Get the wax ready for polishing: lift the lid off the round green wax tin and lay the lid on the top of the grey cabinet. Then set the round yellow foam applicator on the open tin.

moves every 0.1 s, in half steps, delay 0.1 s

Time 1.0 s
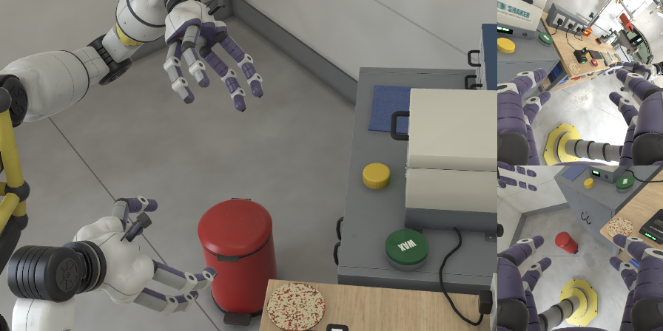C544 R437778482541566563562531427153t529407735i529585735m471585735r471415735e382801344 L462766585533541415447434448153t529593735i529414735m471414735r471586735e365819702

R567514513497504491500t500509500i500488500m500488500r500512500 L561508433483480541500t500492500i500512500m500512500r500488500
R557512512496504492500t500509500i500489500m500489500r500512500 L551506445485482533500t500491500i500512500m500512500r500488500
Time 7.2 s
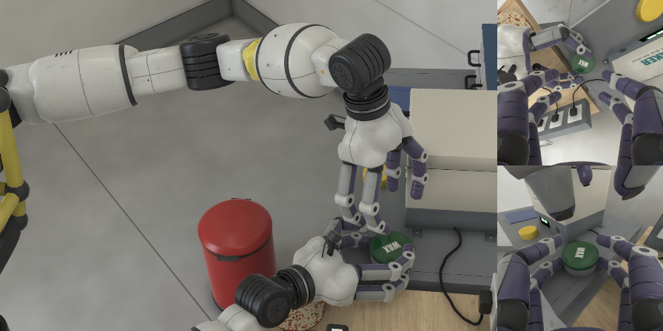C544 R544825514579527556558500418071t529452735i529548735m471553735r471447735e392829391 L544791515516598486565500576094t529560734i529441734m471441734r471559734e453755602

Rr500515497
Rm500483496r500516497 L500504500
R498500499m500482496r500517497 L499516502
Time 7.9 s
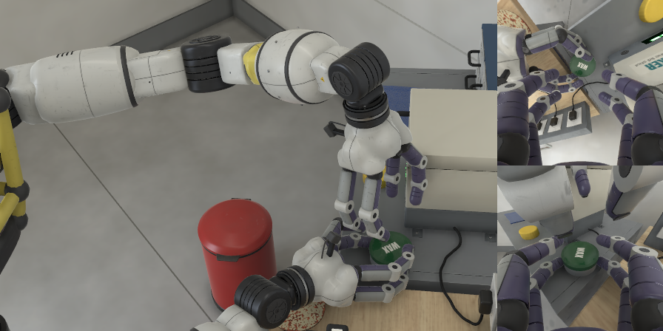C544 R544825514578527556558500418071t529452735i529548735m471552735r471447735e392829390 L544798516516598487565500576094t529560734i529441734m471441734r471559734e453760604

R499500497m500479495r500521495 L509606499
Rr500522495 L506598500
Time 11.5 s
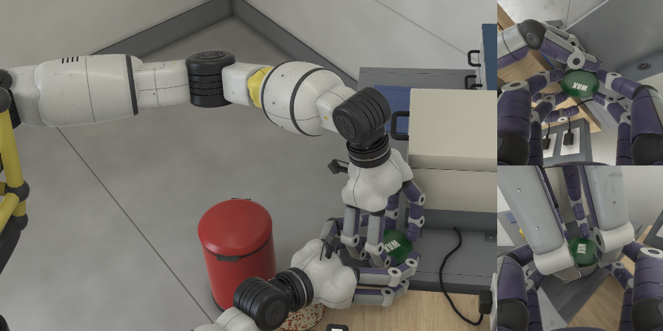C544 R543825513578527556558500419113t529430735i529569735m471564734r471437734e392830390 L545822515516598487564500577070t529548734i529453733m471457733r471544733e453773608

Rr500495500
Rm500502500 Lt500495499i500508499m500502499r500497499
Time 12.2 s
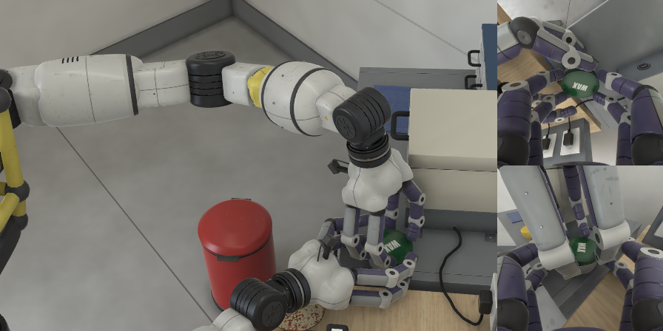C544 R541824512578527556558500418113t529430735i529569735m471570734r471430734e391830388 L545822516516598487564500577070t530549734i529453734m471457733r471544733e453773608

R431464453499498504500
R425454451496498507500 L498498499
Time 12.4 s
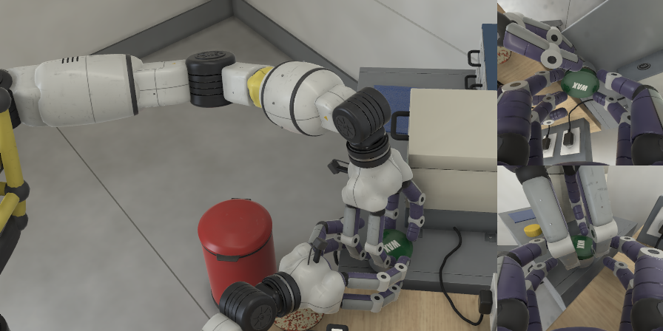C544 R535822507579527555558500418113t529430735i529569735m471570734r471430734e388832382 L545822515516598486564500577070t530548734i529453734m471456733r471544733e453773608

R428444450492498512500 L491490501t500493499i500512498m500505499r500494499
R429440454488496517500 L475480505t500491498i500514497m500508498r500491498
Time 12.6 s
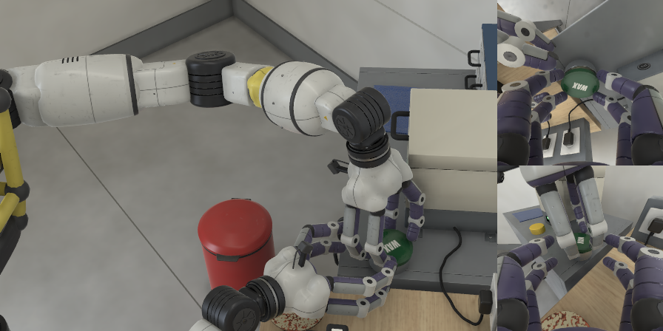C544 R527817502578529555557500418113t529430735i529569735m471570734r471430734e385832375 L545822515516598486564500577070t529548733i529453733m471456733r471544733e453773608

R431432453487496521500 L454466513
R436434457486498523500 L438458524
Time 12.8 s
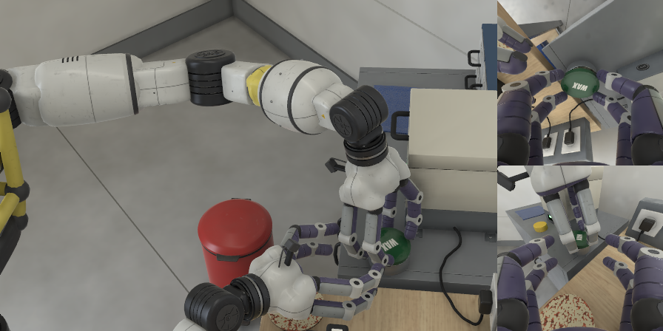C544 R520811496577535554557500418113t529430735i529569735m471570734r471430734e384827368 L543820516517598487564500577070t530548733i529453733m471457733r471544733e452772610

R445440463488498519500e517430466 L434460548498500499500
R458452474489496515500 L443468574496500499500r501492498
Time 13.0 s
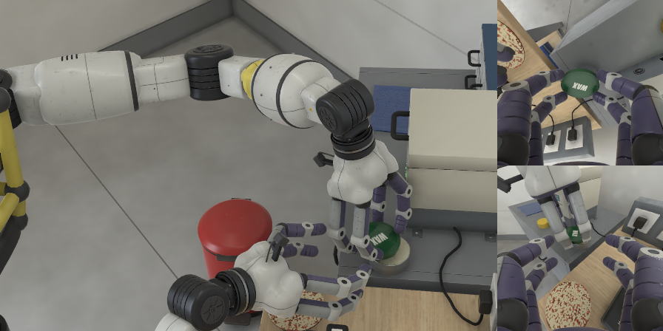C544 R513805491574542552557500418113t529430735i529569735m471570734r471430734e386820363 L537815518518597487563499577069t530548733i529453733m471457733r471544733e451772615

R473466481 L465480598490498497500
R486480491496498507500 L489488608487494496500
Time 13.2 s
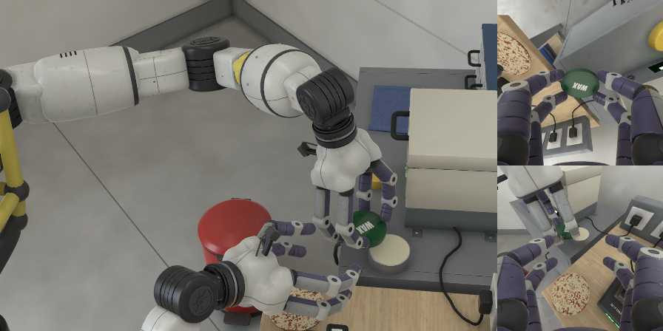C544 R508800488572547551558500418113t529430735i529569735m471570734r471430734e387815360 L531812524521597486563498578069t530548733i529453733m471457733r471544733e449773626

R495494496 L507498616485492493500
L517500612488490492500
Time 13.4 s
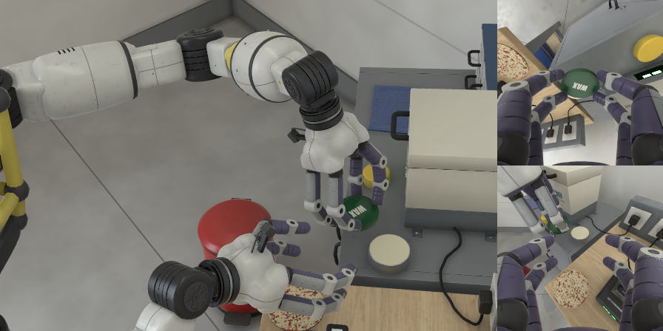C544 R506797486571549551558500419113t529430735i529569735m471570734r471430734e387812358 L529810535525595483561498579069t530548733i529453733m471457733r471544733e445775639

L522502610490490493500i501513497m501507498
L527502607493488496500
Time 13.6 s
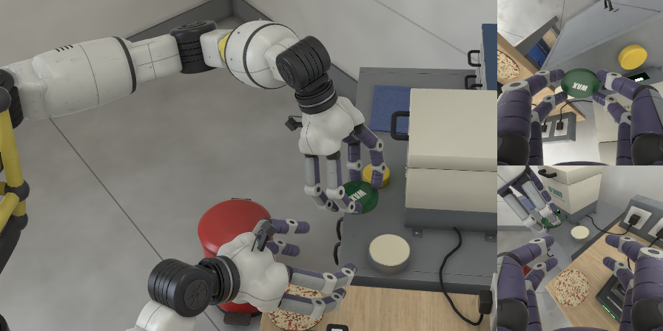C544 R506797487570550551559500419113t529430735i529569735m471570734r471430734e388811358 L530810546529593479558500581069t530548733i529453733m471457733r471544733e439777650

L532506605496488501500
L536506604501486504500
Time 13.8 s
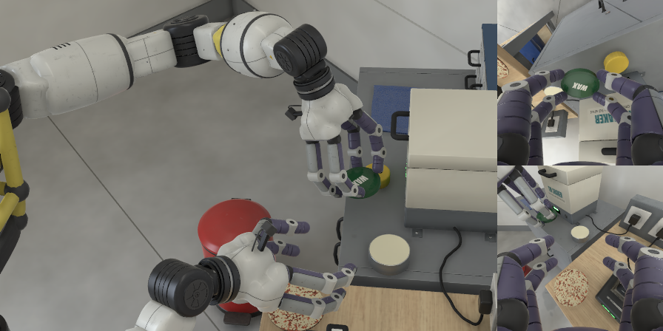C544 R506797486570550551559500419113t529430735i529569735m471570734r471430734e388811358 L533810557533592477555501583069t530548733i529453733m471457733r471544733e435779659

R500500500 L537508600506486508500
L542510599510486514500
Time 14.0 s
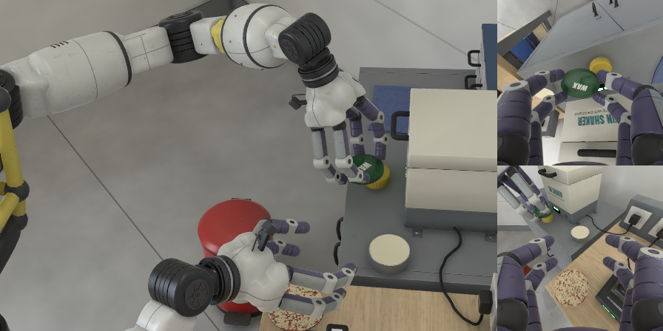C544 R506797487570550551559500419113t529430735i529569735m471570734r471430734e388811359 L536811569532592478551502586069t530548733i529453733m471457733r471544733e432779663

L547516597515486519500
L550522592516486522500
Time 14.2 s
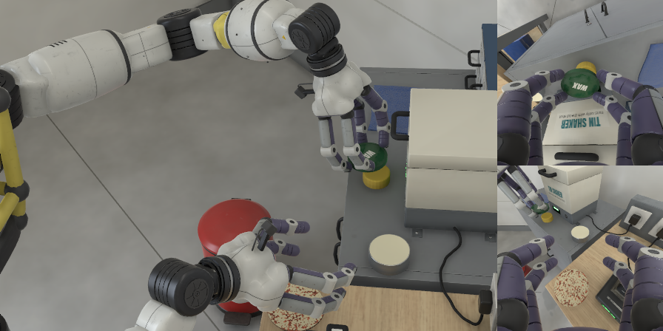C544 R506797487570550551559500419113t529430735i529569735m471570734r471430734e388811359 L540812579529594482547503588069t530548733i529453733m471457733r471544733e431777664

L554530587517488524500
L555542578519488525500
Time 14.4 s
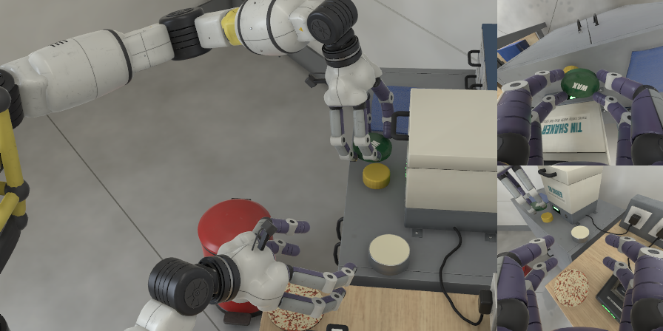C544 R506797487570550551559500419113t529430735i529569735m471570734r471430734e388811359 L545814589521597486543503590069t530548733i529453733m471457733r471544733e434775660

L553558557519490521500
L544564533516492516500
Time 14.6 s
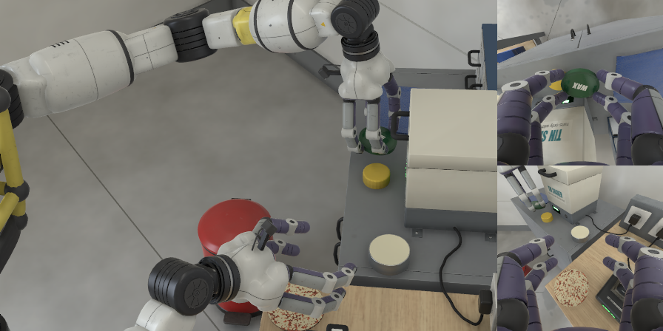C544 R506797487570550551559500419113t529430735i529569735m471570734r471430734e388811359 L549818598511599490540504591069t530548733i529453733m471457733r471544733e438772653

L527552513513496506500
L514532502
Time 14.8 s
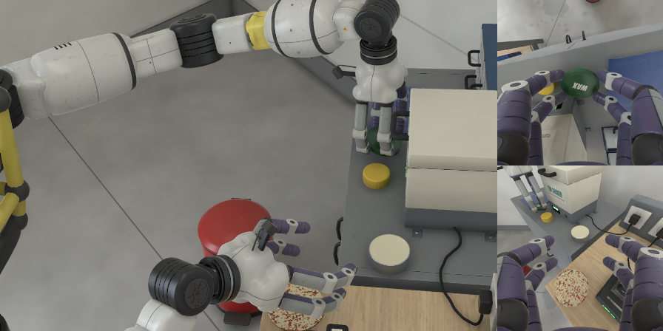C544 R506797487570550551558500419113t529430735i529569735m471570734r471430734e388811359 L554825603503600494538505592069t530548733i529453733m471457733r471544733e443771644

L504518499508498494500
L504516501
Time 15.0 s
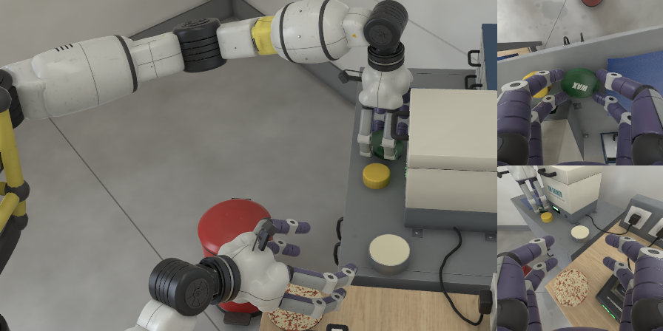C544 R506797487570550551559500419113t529430735i529569735m471570734r471430734e388811359 L555829603502600496537503593070t530548733i529453733m471456733r471544733e444771642

Li501515497m501508499r501492499
Li501516497m501510499r501492499
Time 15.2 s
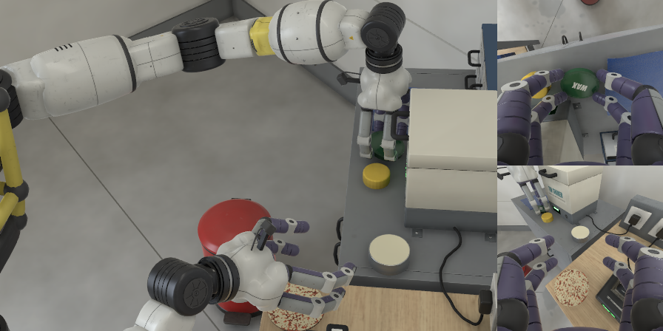C544 R506797486570550551559500419113t529430735i529569735m471570734r471430734e388811359 L555829603504600497537501593070t530548733i529452733m471456733r471543732e443772643

hold
L504514499
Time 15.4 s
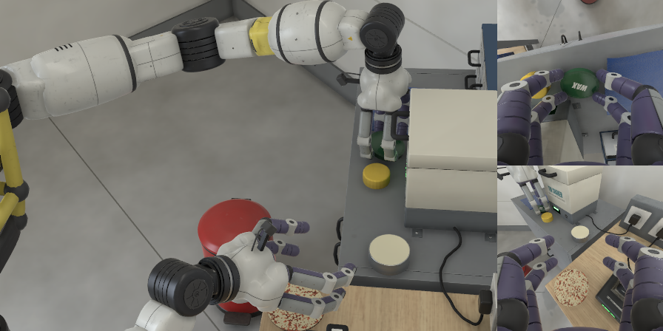C544 R506797486570550551559500419113t529430735i529569735m471570734r471430734e388811359 L555829603505600498537501593070t530547733i529452733m471456733r471543732e443772643

hold
Li501515497m501509498r501493499
R504502501
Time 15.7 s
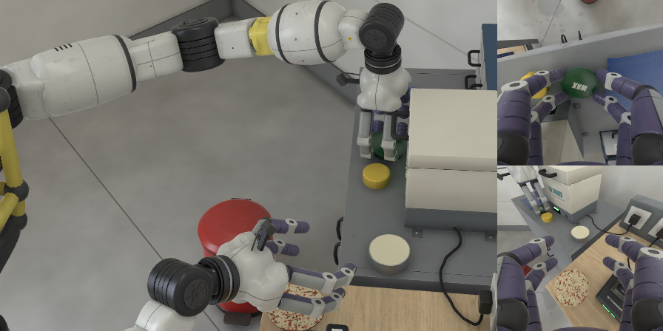C544 R506797486570550551559500419113t529430735i529569735m471570734r471430734e388811359 L555829603505600498537500593070t530547733i529452733m471456733r471543732e443772643

hold
hold
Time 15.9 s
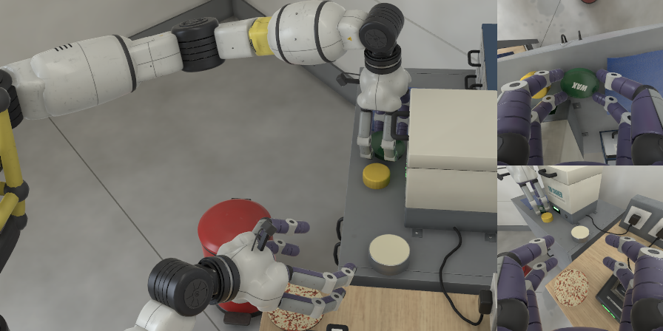C544 R506797487570550551559500419113t529430735i529569735m471570734r471430734e388811359 L555829603505600498537500593070t530548733i529452733m471456733r471543732e443772643

R502502501
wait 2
L503510499
L504506499t499493499i501514498m501508499r501494500
Lt500497500i500506499m500503500r500497500
